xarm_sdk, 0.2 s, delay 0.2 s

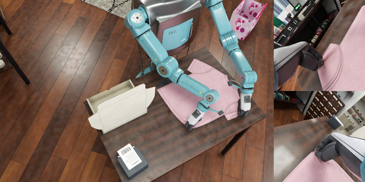R 603 -174 14, 1 -1 -100, 15 -99 2, 0, tips 16 45 121, 20 59 124, 5 57 123. L 661 114 14, 2 -1 -100, -91 42 -3, 0, tips 16 -43 121, 20 -57 124, 4 -54 123. Base. Camera 969 -683 1334, -46 22 -86, 47 88 -2
right.set_servo_cartesian([603.2, -173.6, 14.1, 179.1, -0.4, 8.6])
right.set_gripper_position(0)
right.move_thumb(16.4, 44.5, 120.7)
right.move_index(20.0, 58.8, 124.2)
right.move_middle(4.7, 56.6, 123.1)
left.set_servo_cartesian([661.0, 114.3, 14.2, -178.5, 0.1, -114.8])
left.set_gripper_position(0)
left.move_thumb(15.8, -42.6, 121.4)
left.move_index(20.3, -56.7, 124.3)
left.move_middle(4.3, -54.1, 122.7)
base.move(0.0, 0.0, 0.0)

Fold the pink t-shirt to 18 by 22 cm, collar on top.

right.set_servo_cartesian([602.1, -169.8, 10.2, 179.5, -0.1, 8.6])
right.move_thumb(19.1, 64.6, 110.7)
right.move_index(20.1, 39.7, 116.3)
right.move_middle(4.7, 49.4, 120.2)
left.set_servo_cartesian([656.8, 117.8, 8.1, -179.4, 0.2, -114.7])
left.move_thumb(18.6, -65.5, 110.5)
left.move_index(19.9, -36.4, 115.5)
left.move_middle(4.5, -47.4, 120.3)
